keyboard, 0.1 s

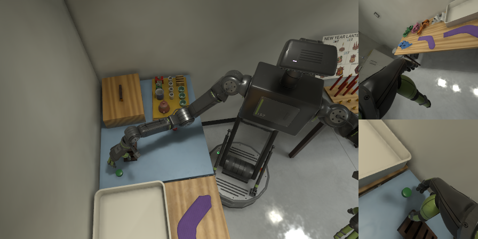R -312 1165 484, 0 100 -1, -89 0 -45, 66, tips 15 6 125, 24 87 125, 6 87 126, -10 40 66, -21 39 59. L 590 893 134, 1 100 0, 66 -1 76, 96, tips 15 12 123, 21 -106 124, 4 -106 125, -13 -107 122, -28 -104 102. Base. Camera 1236, 0 84 54, 100 0 0

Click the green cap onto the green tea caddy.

R> a5 f8 s10
